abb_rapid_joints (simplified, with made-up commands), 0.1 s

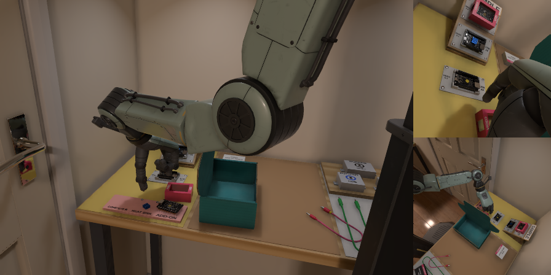R joints 43 10 76 -37 -82 88, 342 -415 59, 0 -1 -100, -60 -80 1, 51, tips 20 9 148, 19 107 150, 8 53 90, -13 48 79. Torso joints 836. Base. Camera 241 318 472, -4 -93 -37, -100 3 4
MoveAbsJ [43.5,9.5,75.6,-37.4,-81.9,88.1], v10, fine, tool0;
g_MoveTo 51.4;
Set_thumb [19.5,9.2,148.4];
Set_index [19.5,106.7,149.9];
Set_middle [7.9,52.7,90.1];
Set_ring [-13.5,48.1,79.4];
Set_torso [835.7];
Set_base [0.0,0.0,0.0];

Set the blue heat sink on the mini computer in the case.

MoveAbsJ [37.5,9.4,75.5,-36.7,-91.3,99.7], v300, fine, tool0;
g_MoveTo 43.3;
Set_thumb [19.5,14.2,142.4];
Set_index [19.3,99.4,146.1];
Set_middle [7.9,52.6,90.0];
Set_ring [-13.5,48.1,79.5];
